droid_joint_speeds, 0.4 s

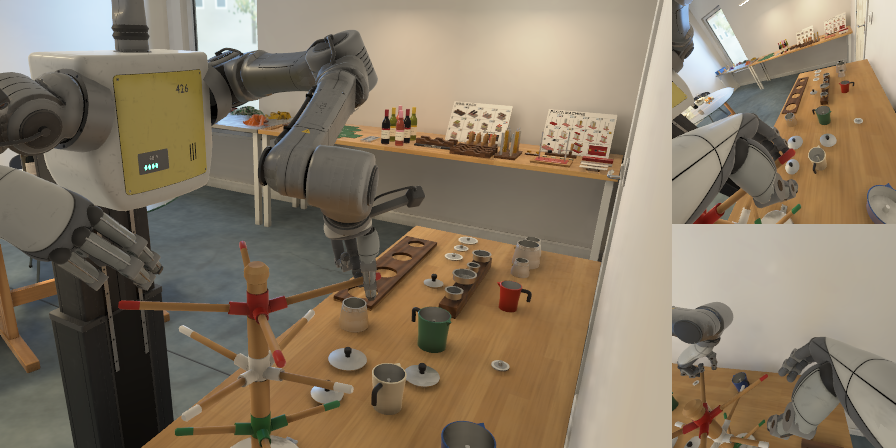R joints -20 80 30 111 -71 56 -155, 463 -402 492, 5 64 -77, 100 -9 -1, 58, tips 13 14 134, 26 88 136, 7 88 135, -11 43 71. L joints 104 5 -97 68 116 -108 -151, 595 -64 360, 17 13 -98, 60 -80 0, 32, tips 15 -28 134, 26 -77 136, 7 -76 136, -11 -44 72. Torso joints 904. Base. Camera 905 -745 727, -45 83 -34, 87 48 2

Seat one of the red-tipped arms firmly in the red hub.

[0.00, 0.00, -0.01, -0.01, 0.00, 0.00, -0.01, 0.44, 0.000, 0.000, 0.000, 0.000, 0.000, 0.000, 0.000, 0.000, 0.000, 0.000, 0.000, 0.000, 0.00, -0.05, 0.00, -0.08, -0.03, -0.04, -0.07, 0.82, 0.000, 0.000, 0.000, 0.000, 0.009, -0.001, 0.000, 0.003, 0.000, 0.000, 0.000, 0.000, 0.000, 0.000, 0.000, 0.000]
